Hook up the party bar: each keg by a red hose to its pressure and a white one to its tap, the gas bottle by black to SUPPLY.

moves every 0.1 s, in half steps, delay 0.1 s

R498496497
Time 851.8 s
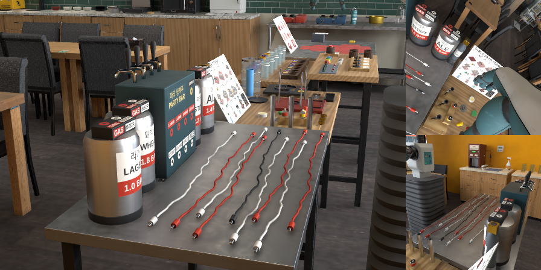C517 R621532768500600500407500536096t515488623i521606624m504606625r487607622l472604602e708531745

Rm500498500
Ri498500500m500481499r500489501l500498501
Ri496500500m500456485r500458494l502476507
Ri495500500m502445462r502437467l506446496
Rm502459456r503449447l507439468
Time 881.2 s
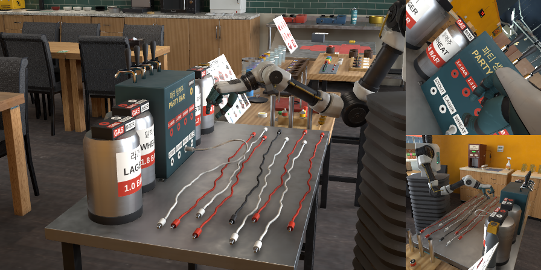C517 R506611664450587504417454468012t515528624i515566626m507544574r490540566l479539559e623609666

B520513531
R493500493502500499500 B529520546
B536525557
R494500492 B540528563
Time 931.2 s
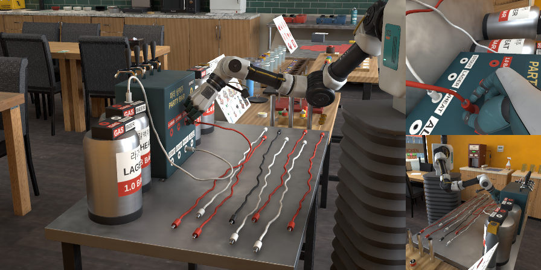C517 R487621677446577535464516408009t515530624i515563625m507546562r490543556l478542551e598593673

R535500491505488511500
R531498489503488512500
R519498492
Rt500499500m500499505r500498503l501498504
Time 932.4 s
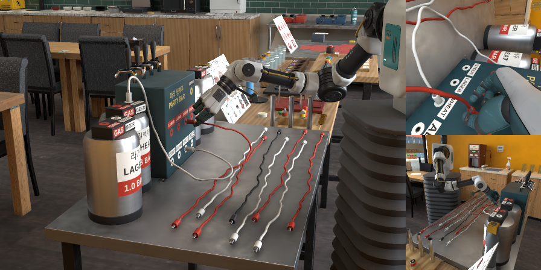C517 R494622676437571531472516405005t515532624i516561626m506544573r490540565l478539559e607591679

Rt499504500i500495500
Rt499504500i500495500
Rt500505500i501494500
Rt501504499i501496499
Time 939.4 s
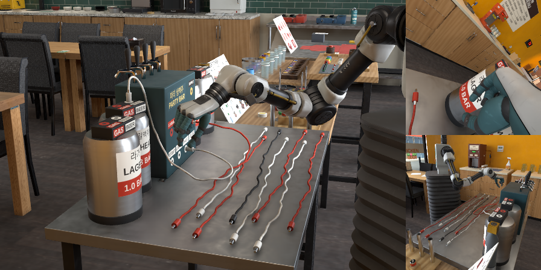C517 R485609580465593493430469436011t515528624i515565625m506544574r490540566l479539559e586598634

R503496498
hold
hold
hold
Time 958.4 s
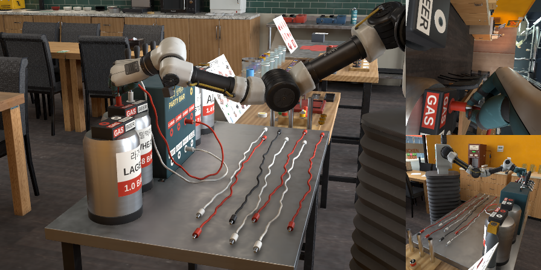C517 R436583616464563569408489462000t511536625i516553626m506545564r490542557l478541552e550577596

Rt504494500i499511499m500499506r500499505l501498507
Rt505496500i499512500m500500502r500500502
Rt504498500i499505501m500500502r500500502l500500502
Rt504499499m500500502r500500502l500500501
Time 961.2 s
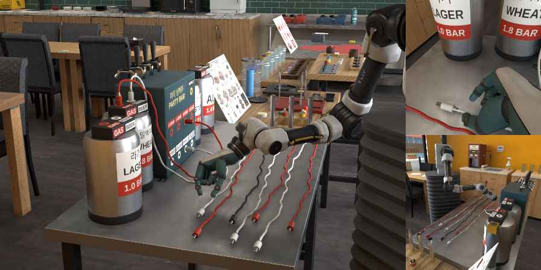C517 R499647584481580443405500532011t515528625i516566625m506543574r490540566l479539559e609608630

hold
R499498496
R495500482
R488506465
R483514453500502500500
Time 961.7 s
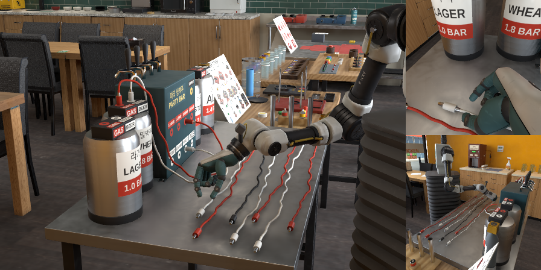C517 R498648580481580443405500532011t515528625i516566625m506543574r490540566l479539559e608610625

R484522451
R490524463500502500500
R494522480
R497518492
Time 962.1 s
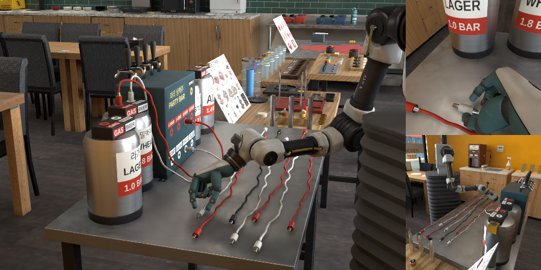C517 R495654573480580443406500533011t515528625i516566625m506543574r490540566l479539559e606613614

R499512496
R502506496
hold
R502500499t499505500i500496500
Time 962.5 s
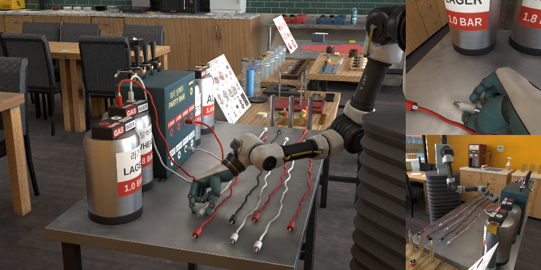C517 R495655572480580443406500533011t516529624i516566625m506543574r490540566l479539559e606613613

hold
Rt499505500i500496500
Rt499506499i500496500
Ri500496500
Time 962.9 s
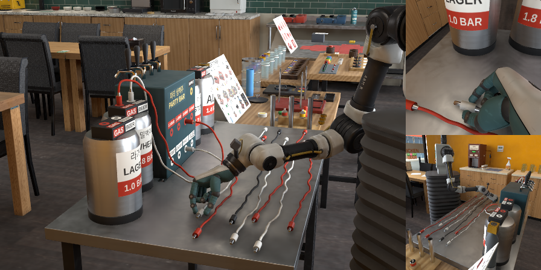C517 R495655572480580443406500533005t516533625i516562625m506543574r490540566l479539559e606613613

Rt499502499i500499499
Rt500507498i501493498m500500499r500500499l500500499
Rt500513496i502488496m500500497r500500497l500500497
Rt500517494i502484494l501500497
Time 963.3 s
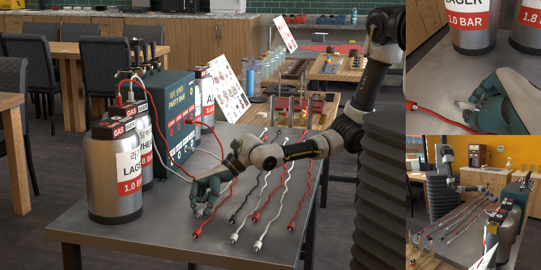C517 R495655572480580443406500533003t516534624i516560625m506544573r490540565l479539558e606613613

R502492499m500500497r500500497
R502482499m500500497r500500497l501501497
R501470497t501511497i502490497m500500497
R502466499t500507498i501494498m500500497r500500497l500500498
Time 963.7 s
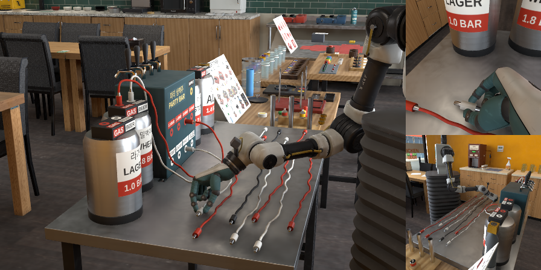C517 R495653572480580443406500533002t516535624i516560625m506544570r491540561l479540555e606613613

R502474499m500500497r500500497l500500498
Rm500500497r499501498
Rt501507498m500500497l500501499
hold
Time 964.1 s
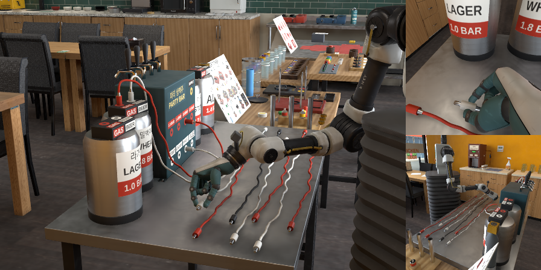C517 R495650572480580443406500533003t516534624i516561625m506544566r490540558l479540553e606613614

Rm500501498r500501499l500501499
hold
R499496498
R496498498
hold
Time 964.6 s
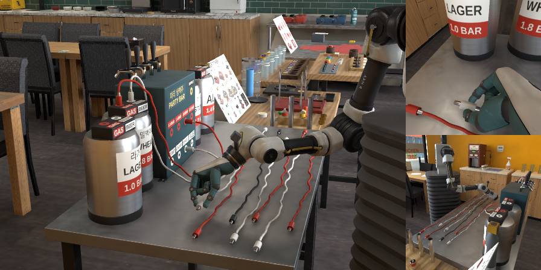C517 R495650572480580443406500533003t516534624i516561625m507545564r490541557l478541552e606613614

hold
hold
R501474502503502501500t501508498i501492498r500502499
R501448504503506501500m500500499l500501499
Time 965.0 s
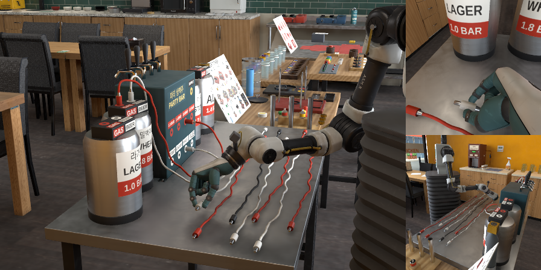C517 R495648573480580443406500533003t516534624i516561625m507545564r490542557l478541552e606613614

R498416516502512503500
R496394527504518507500
R493382536507524510500t501509497i502491497
R493384543507530510500t501511496i502489496
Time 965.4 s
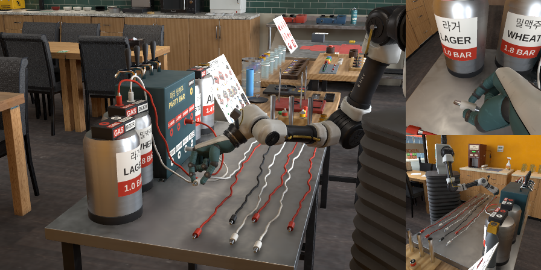C517 R493628578469580449411494545003t516534624i516560625m507545563r490543556l478542551e604611620

R494388555508536512500t501513496i502487496
R493396565508540512500t502515495i502486495
R492414578507546510500t502517494i503484494
R493438587507552507500t502519493i503482493
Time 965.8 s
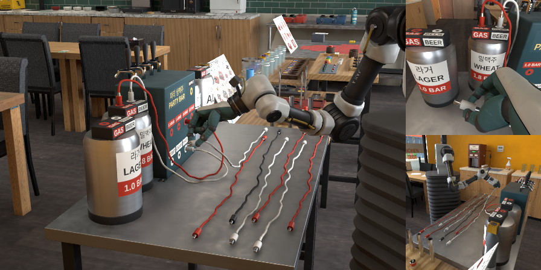C517 R491607593450579465429485568003t516535624i516560625m507545563r490543556l478542551e598607626

R494478591507554503500
R494518591503556498500
R495554590500554493500
R497576589499554488500
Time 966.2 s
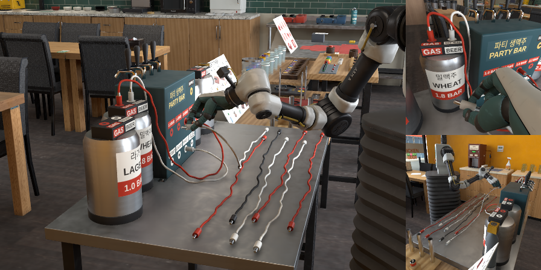C517 R489609614441580488461484591002t516535624i516560625m507545563r490543556l478542551e595605628

R500592582499550488500t501515495i502485495m500500499r499500499
R500596572498548489500t502517494i503483494
R501602567496548491500t502518493i503482493
R500600565496550491500
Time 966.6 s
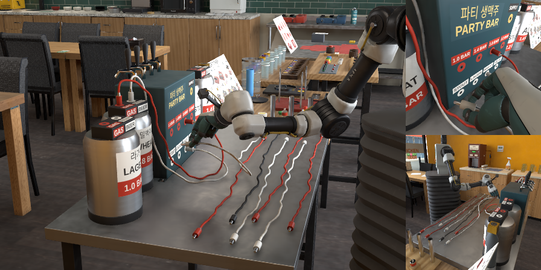C517 R489630631447585507495488599002t517535624i516560625m507545562r489543556l478542551e592606624

R496590555496548493500
R491570544496546498500
R491542526497536502500
R491514511498524504500
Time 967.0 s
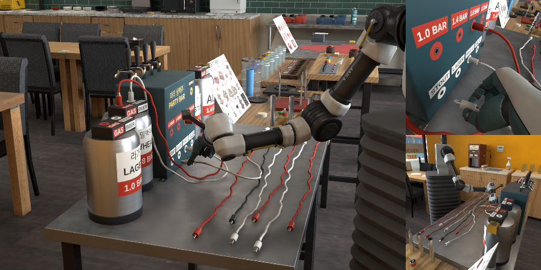C517 R487646641454586520527492596002t517535624i516560625m507545562r489543556l478542551e583605615

R495500503
Rt500512497i502488496
R502496499500500500500t499507498i501492497
hold
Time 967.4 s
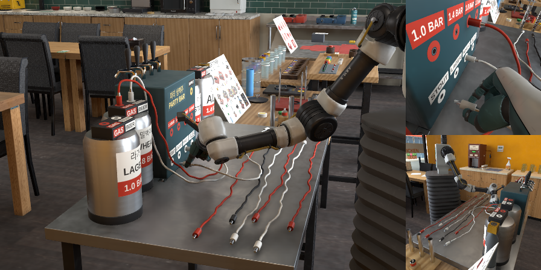C517 R486647642454586522531492595003t517534624i516560625m507545562r489543556l478542551e581604613

R500496500i501493498
R489494505501496502500t500509498
R478490510501492504500
R478492510501492504500
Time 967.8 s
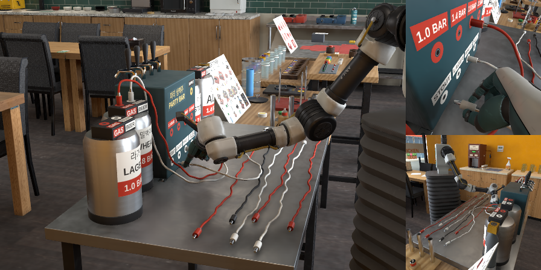C517 R483646643452585521529493595003t516534625i516560625m507545562r489543556l478542551e579603614

R483494507
R488494503
R491494504
R494496502
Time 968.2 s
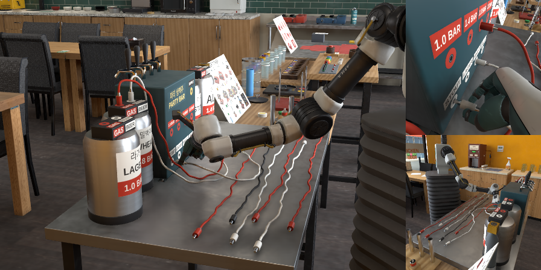C517 R480646644451585520527493596003t516535625i515561625m507545562r489543556l478542551e577602613

R497496502
hold
Rt501510497i502489497
Rt502512496i502487496
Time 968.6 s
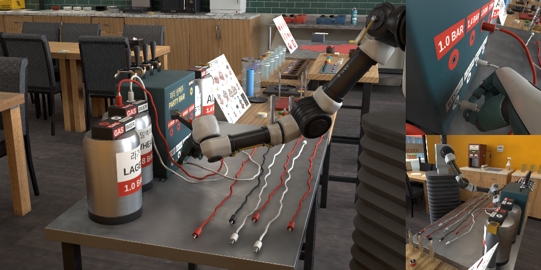C517 R479646645451585520527493596003t516535625i516560625m507545562r489543556l478542551e576601613

Rt502514495i502485495
Rt502516494i503483493
R499496498t502518493i503482492
R498496497i503482493
hold
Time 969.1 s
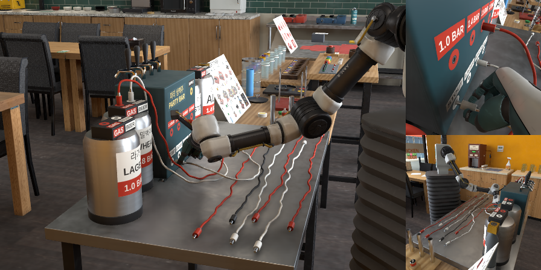C517 R479646645451585521527493596002t516535624i516560625m507545562r489543556l478542551e576601613

R499494498500502500500t503518494
hold
R496496498
R494496499501502502500
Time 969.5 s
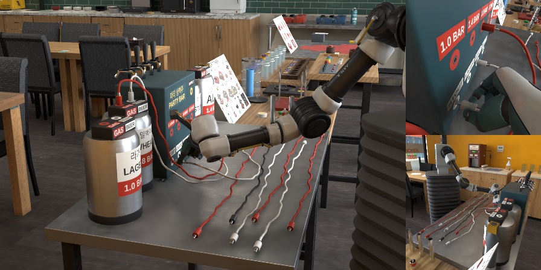C517 R479646645452585521528492596002t516535624i516560625m507545562r489543556l478542551e575601612

R494494499501504502500
R493494500501504502500
R490494499501506502500
R487494499499506503500
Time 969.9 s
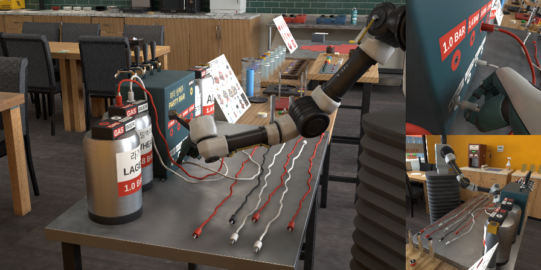C517 R478645645452585523532492594002t514535624i516560625m507545562r489543556l478542551e573600610

R486496500498506501500
hold
R494496499t506517494
R500496500501494502500
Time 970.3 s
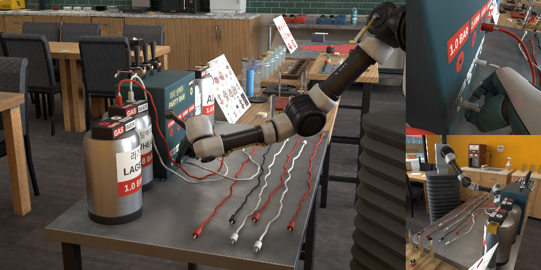C517 R477646645453585524535492594002t513536624i516560625m507545562r489543556l478542551e571599609

R504496499501490502500
R504496499500492500500
hold
hold
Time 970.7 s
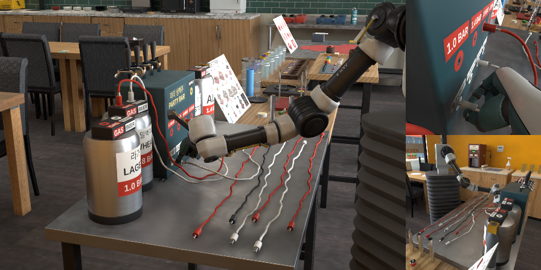C517 R478646645452585522530492595002t515535624i516560625m507545562r489543556l478542551e574600611

Rt503513496i502487496
Rt501505499i501495499
R500496500t500499500i500501500
Rt500497500i500503500
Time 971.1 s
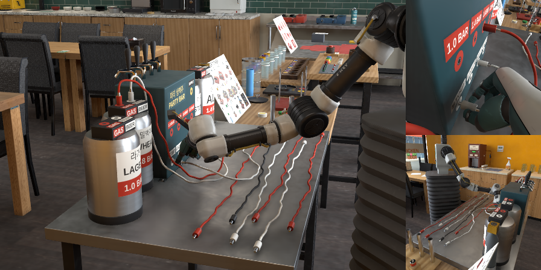C517 R478645645452585522530492595004t515534625i516561625m507545562r489543556l478542551e574600611

hold
hold
Ri500499500
hold
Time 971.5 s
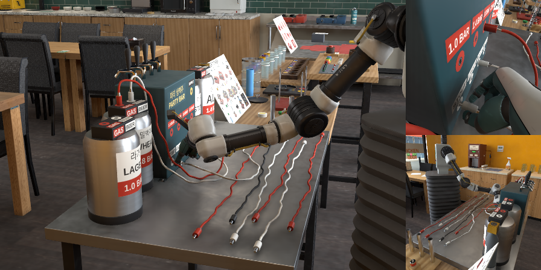C517 R477646645452585522530492595007t515532624i516563625m507545562r489543556l478542551e573600611

R506496498501500502500t500498500i500499500m500500501r500500501
R517498496502506511500
R526502492504512517500m500500502r500499502l500499501
R529502490506514520500i500501500m500497504r500498503l501498505
R528502491507512517500m500499507r500499503l500499504
